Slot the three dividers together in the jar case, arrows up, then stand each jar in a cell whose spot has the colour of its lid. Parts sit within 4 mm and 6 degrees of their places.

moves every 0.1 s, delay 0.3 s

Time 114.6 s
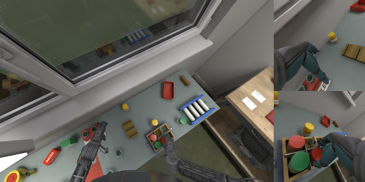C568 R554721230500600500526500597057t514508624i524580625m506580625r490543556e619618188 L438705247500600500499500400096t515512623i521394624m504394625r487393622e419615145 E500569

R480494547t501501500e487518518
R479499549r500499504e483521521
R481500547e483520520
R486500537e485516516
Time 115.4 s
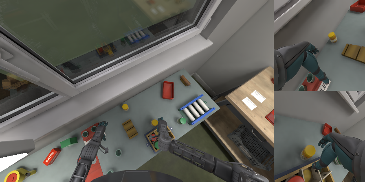C568 R542714262500600500526500597070t515504624i524589625m506589625r490540566e611629200 L438705247500600500500500400096t515512623i521394624m504394625r487393622e419615145 E500569

hold
R496507503t500506500i500494500m500495500
R493513506
R491518507m500495500
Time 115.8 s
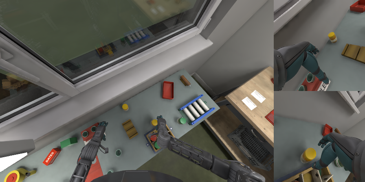C568 R542714263500600500526500597070t515504624i524589625m506589625r490540566e611629201 L438705247500600500499500400096t515512623i521394624m504394625r487393622e419615145 E500569

R494519506t500505500i500495500m500495500
R496519504t500505500i500495500m500495500
R498516502i500495500m500495500
R499512501t500504500i500495500m500495500
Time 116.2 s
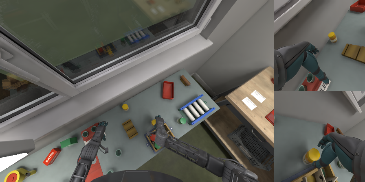C568 R539722265500600500526500597056t515511624i524582625m506582625r490540566e606633202 L438705247500600500499500400096t515512623i521394624m504394625r487393622e419615145 E500569

R500507500t500504500i500495500m500495500
R500504500t500499500i500495500m500495500
R500502500t500505500i499498500m500498500
Rt501519497i499492499m500492498r500500498
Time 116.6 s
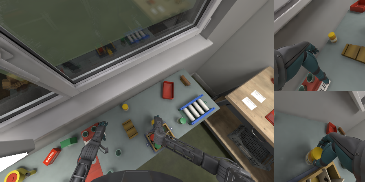C568 R538726266500600500526500597048t515514624i524577625m506577625r490540566e603635202 L438705247500600500500500400096t515512623i521394624m504394625r487393622e419615145 E500569

Rt503533492i498488497m500488496r500500497
Rt503535491i499485497m500485495
Rt503536490i498482496m500483495r500500497
R500500499t503535490r500500497
R500492499
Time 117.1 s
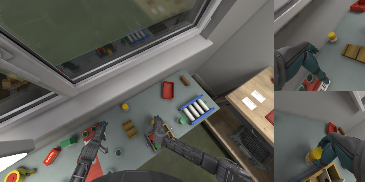C568 R538726266500600500526500597044t515516624i524575625m506576625r490540564e603635202 L438705247500600500499500400096t515512623i521394624m504394625r487393622e419615145 E500569

R500482499t504535490r500501497e509494502
R501468501
R501457501
R502452496r500501497
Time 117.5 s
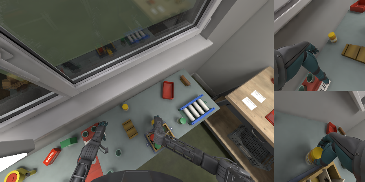C568 R538723265500600500526500597044t515516624i524575625m506576625r490541560e604634202 L438705247500600500499500400096t515512623i521394624m504394625r487393622e419615145 E500569

R504455488500499500500
R509466475e522481491
R513480463e522479487
R515494457e519479484
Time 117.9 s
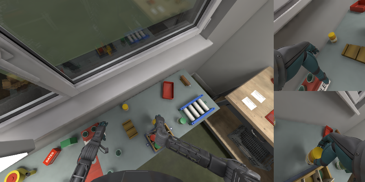C568 R539707264500600500525500597044t515516624i524575625m506576625r490542557e612628201 L438705247500600500499500400096t515512623i521394624m504394625r487393622e419615145 E500569

R514503460e514482484
R510510473e506491489
R505514486e500498495
R501510495
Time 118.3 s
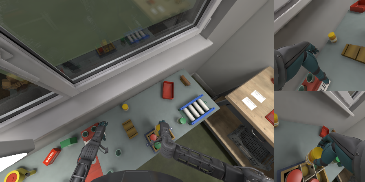C568 R544700249500600500525500597044t515516624i524575625m506576625r490542556e620620195 L438705247500600500499500400096t515512623i521394624m504394625r487393622e419615145 E500569

hold
hold
hold
R500503501
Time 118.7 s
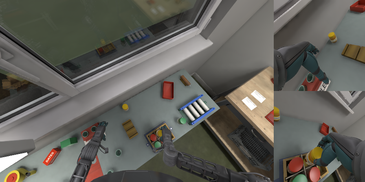C568 R546705243500600500525500597044t515516624i524575625m506576625r490542556e620619193 L438705247500600500499500400096t515512623i521394624m504394625r487393622e419615145 E500569

R500508501499500499500
R499513501
R499517501
R500523500
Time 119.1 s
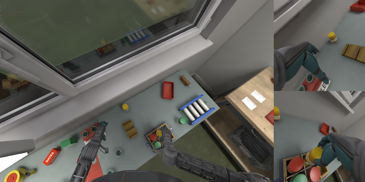C568 R546707244501600499525501597044t515516624i524575625m506576625r490542556e619620193 L438705247500600500499500400096t515512623i521394624m504394625r487393622e419615145 E500569

R501528500
R500529500
R500525500t505535490r500501500
R500518500
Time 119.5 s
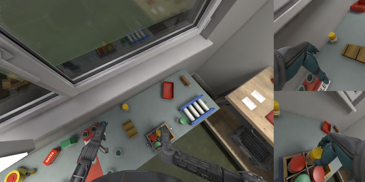C568 R546716244501600499525501597044t515516624i524575625m506576625r490542556e615624193 L438705247500600500499500400096t515512623i521394624m504394625r487393622e419615145 E500569

R500511500e496505503
R500505500e499502503
hold
hold
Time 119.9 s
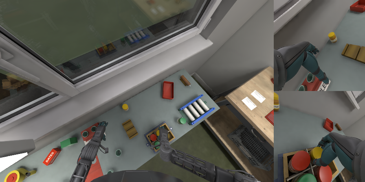C568 R546725244501600499525500597044t516516624i524575625m506575625r490543556e612627193 L438705247500600500499500400096t515512623i521394624m504394625r487393622e419615145 E500569

hold
R500501500t502527493i499487497m499487496
R500500501t501509499i500496499m500496499
Rt500499500i500501500m500501500
R500498501t500497500i500503500m501503500
R500490501t500496500i500505500m500505500
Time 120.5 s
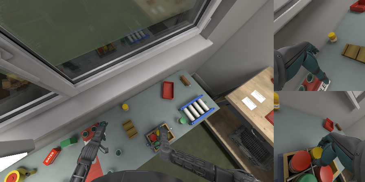C568 R546724244501600499525501597045t516515624i524575625m506575625r490543556e612627193 L438705247500600500499500400096t515512623i521394624m504394625r487393622e419615145 E500569

R498480502t500488500i500514500m500515500r500498504
R490475508t500490500i500511500m500511500r500499505
R478477516500499500500t499494500r500499505
R467486525500497500500t499500500r500499505
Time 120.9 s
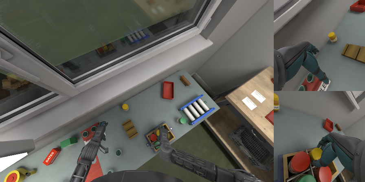C568 R546720245501600499525501597057t516509624i524582625m506582626r490543557e613626193 L438705247500600500499500400096t515512623i521394624m504394625r487393622e419615145 E500569

R460494531500496500500r500499505e473523517
R458499533500496500500r500499504e469524521
R457500533501495500500e467523522
R457501532501495501500
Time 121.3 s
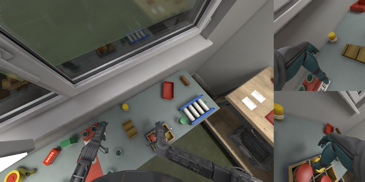C568 R534714254501600499521501598070t515504625i524589625m506589625r490541564e607632197 L438705247500600500499500400096t515512623i521394624m504394625r487393622e419615145 E500569

R457500532500495501500
R458499533500495501500
R458499533500494500500
R458500533500494500500e464509528
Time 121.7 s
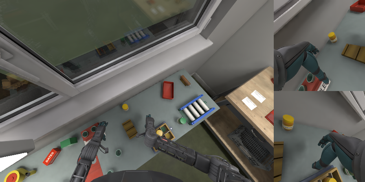C568 R516714268501600500515500599070t515504625i524589625m506589625r490540566e592640206 L438705247500600500500500400096t515512623i521394624m504394625r487393622e419615145 E500569

R458500533500495501500e463506529
R458500533501495501500e462503528
R458500532501495501500e461501527
R459500531500496500500
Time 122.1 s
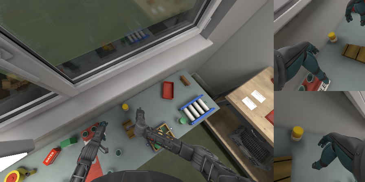C568 R498714282501600499507501600070t515504625i524589625m506589625r490540566e577645218 L438705247500600500500500400096t515512623i521394624m504394625r487393622e419615145 E500569

R463499529500497500500
R470499523
R479500516500498501500
R489500508
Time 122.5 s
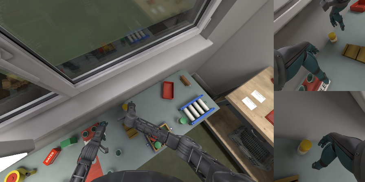C568 R481714295500600500501500600070t515504625i524589625m506589625r490540566e560644228 L438705248500600500500500400096t515512623i521394624m504394625r487393622e419615145 E500569

R497500503
hold
hold
hold
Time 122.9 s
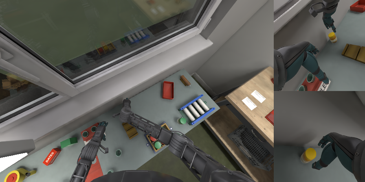C568 R475714299500600500499500600070t515504625i524589625m506589625r490540566e554643232 L438705247500600500499500400096t515512623i521394624m504394625r487393622e419615145 E500569

hold
R497507502t500504500i499494500m500495500
R492513504
R490518505t500504500i500494500m500495500e485494512
R491519504t500504500i500495500m500495500e487492517
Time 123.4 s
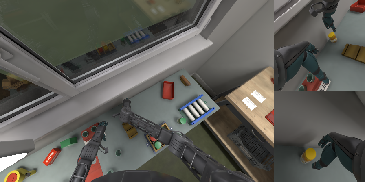C568 R475716300500600500499500600065t515506625i524586625m506587625r490540566e553643232 L438705247500600500499500400096t515512623i521394624m504394625r487393622e419615145 E500569

R495519503t500504500i500495500m500495500e489492516
R497517501t500504500i500495500m500495500e492494513
R499513500500500500500t500504500i500495500m500495500e495495510
R501508501t500504500i500495500m500495500e497497507
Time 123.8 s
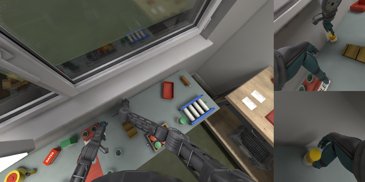C568 R472723301500600500499500600056t515510625i524580625m506581626r490540566e548640237 L438705248500600500499500400096t515512623i521394624m504394625r487393622e419615145 E500569

Rt500504500i500495500m500495500
Rt500499500i500501500m500495500
Rt500501500i500500501m500499500
Rt501514498i499494499m500494498r500500499
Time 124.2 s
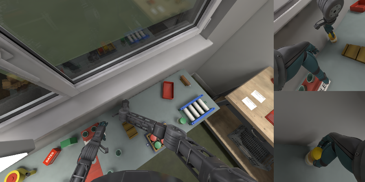C568 R471726302500600500499500600047t515513625i524575625m506575626r490540566e546639240 L438705247500600500499500400096t515512623i521394624m504394625r487393622e419615145 E500569

R500501499t502528495i499487498m500488496r500500497
Rt503536491i498482496m499483494
Rt502534491r500500497
Rt503535490i498481495m499481494r500500497
R500499500
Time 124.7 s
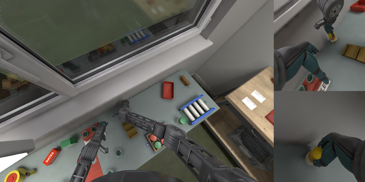C568 R471726302500600500499500600044t515515624i524574626m506574625r490541563e546639240 L438705247500600500499500400096t515512623i521394624m504394625r487393622e419615145 E500569

R500489500r500501497e507499506
R500477500e515497511
R502461500501501500500r500501497e523498511
R507451496e528500506
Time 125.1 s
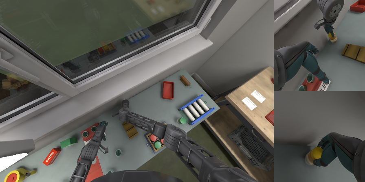C568 R471725301500600500499500600044t515515624i524574625m506574625r490541560e547639241 L438705247500600500499500400096t515512623i521394624m504394625r487393622e419615145 E500569

R517451488500502500500e535502500
R527456483499503500500t502535490r500501498e540502495
R536467477499503500500e543504488
R542476473500503500500e545504479
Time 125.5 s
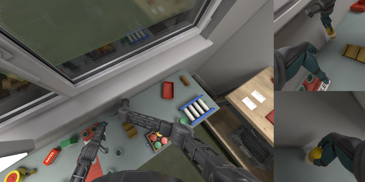C568 R475707299500600501501499600044t515515624i524574625m506574625r490542557e559638244 L438705247500600500499500400096t515512623i521394624m504394625r487393622e419615145 E500569

R546486470500503499500e545502476
R546492469500503500500e545498476
R546496470500504500500e545494477
R547499469500504500500e544490477
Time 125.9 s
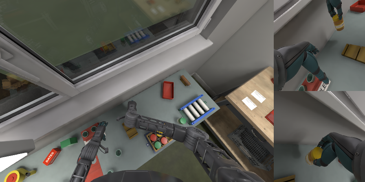C568 R494696287500600500506500600044t515515624i524574625m506574625r490543556e578640236 L438705247500600500499500400096t515512623i521394624m504394625r487393622e419615145 E500569

R547500470499504500500e543487477
R547500470499504500500e543484476
R548499470500504499500e542480476
R548499469500504499500e541476477
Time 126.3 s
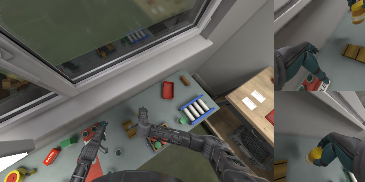C568 R511696275499600500511500599044t515515624i524574625m506574625r490543556e597636226 L438705247500600500499500400096t515512623i521394624m504394625r487393622e419615145 E500569

R547499469500504500500e539472478
R547500469500504500500e537469479
R547500469500503500500e535466481
R548499469500503500500e533463483
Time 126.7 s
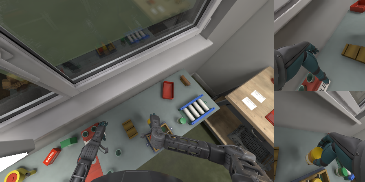C568 R531696262500600500517500599044t515515624i524574625m506574625r490543556e614626216 L438705247500600500499500400096t515512623i521394624m504394625r487393622e419615145 E500569

R548499470500503500500e530460485
R547500470499503500500e526459488
R544507471499503499500
R540514474500503499500
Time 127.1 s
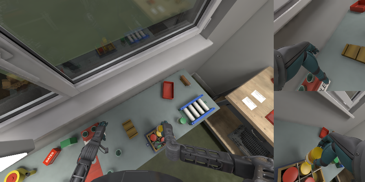C568 R551696249499600501521499598044t515515624i524574625m506574625r490543556e628610209 L438705247500600500499500400096t515512623i521394624m504394625r487393622e419615145 E500569

R527519483500502500500
R513520491
R503513498
hold
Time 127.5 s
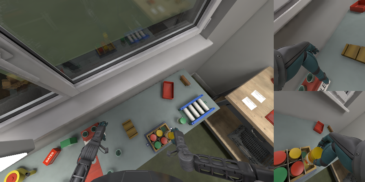C568 R567701239500600500525500597044t515515624i524574625m506574625r490543556e634600205 L438705247500600500499500400096t515512623i521394624m504394625r487393622e419615145 E500569

hold
hold
R500503501500500499500
R501507501
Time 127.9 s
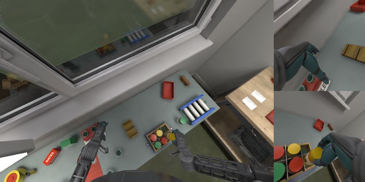C568 R568705238500600500525500597044t515515624i524574625m506574626r490543556e634601205 L438705247500600500499500400096t515512623i521394624m504394625r487393622e419615145 E500569

R501512501
R500515500
R500522500
R500528500
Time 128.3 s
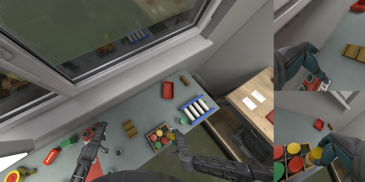C568 R568708238501600500525500597044t515515624i524574625m506574626r490543556e633603204 L438705247500600500499500400096t515512623i521394624m504394625r487393622e419615145 E500569

R500528500
R499524500e489516502
R500518500
R501511500
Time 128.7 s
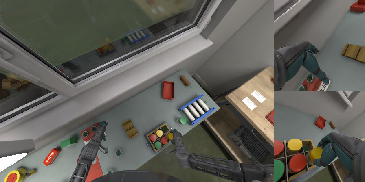C568 R568719238500600500525500597044t515515624i524574625m506574626r490543556e629610204 L438705247500600500499500400096t515512623i521394624m504394625r487393622e419615145 E500569

R501504500
hold
hold
R500501500t501518497i499490498m500490497
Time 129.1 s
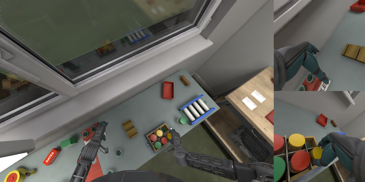C568 R568725238500600500525500597044t515515624i524574625m506574625r490543556e626613204 L438705247500600500500500400096t515512623i521394624m504394625r487393622e419615145 E500569

R500500500t501500500i500500501m500499500
Rt500498500i500502500m500502500
R500498500t500497500i500504500m500504500
R500490500t500492499i500510499m500510499r500499502
R502481501t500488499i500514499m500514499r500499505
R512477508t500492500i500510500m500511500r500499506
R522477517t500498500m501505500r500499506
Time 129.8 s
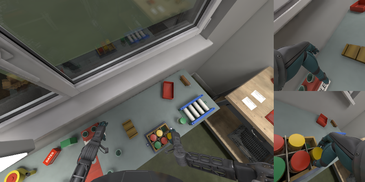C568 R568722238500600500525500597058t515509624i524582625m506581625r490542557e627612204 L438705247500600500499500400096t515512623i521394624m504394625r487393622e419615145 E500569

R533485527r500499505
R540494531r500499504
R543500532
R543500533
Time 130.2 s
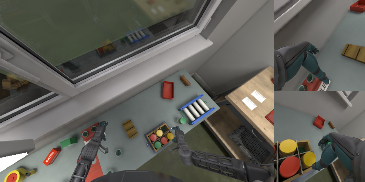C568 R576714245501600500525500597070t515504624i524589625m506589625r490541563e633602206 L438705247500600500499500400096t515512623i521394624m504394625r487393622e419615145 E500569

R541500532
R539500530500501500500
R531500523
R521500517
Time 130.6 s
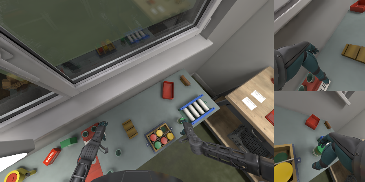C568 R594714258500600500525500597070t515504624i524589626m507589625r490540566e637594209 L438705247500600500499500400096t515512623i521394624m504394625r487393622e419615145 E500569

R511500508
R504500503
hold
hold
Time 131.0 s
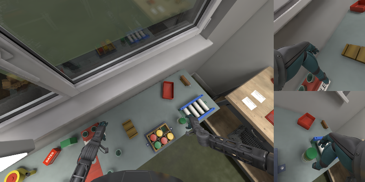C568 R604714265500600500525500597070t515504624i524589626m507589625r490540566e637591210 L438705247500600500499500400096t515512623i521394624m504394625r487393622e419615145 E500569

R496506503t500507501i500496500m500495500
R493513507
R491518508t500506500i500496500m500495500e493518506
R493519507t500503500i500495500m500495500
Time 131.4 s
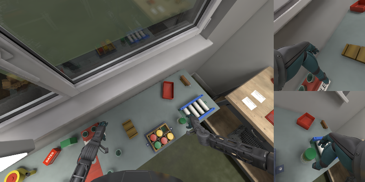C568 R604715266501600500526500597068t515505624i524588626m507588625r490540566e637592210 L438705247500600500499500400096t515512623i521394624m504394625r487393622e419615145 E500569

R495518505t500503500i500495500m500495500
R497517502t500504500i500495500m500495500
R499512500i500495500m500495500
R500507500t500499500i500495500m500495500
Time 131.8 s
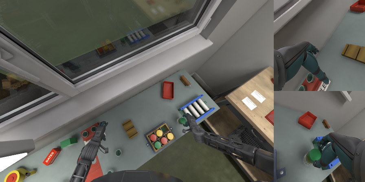C568 R601724269500600500526500597054t515512625i524581626m506580625r490540566e634600212 L438705247500600500499500400096t515512623i521394624m504394625r487393622e419615145 E500569

R500504500t500497500i500495500m500495500
Ri500495500m500501500
Ri500494500m500502500
Ri500498500
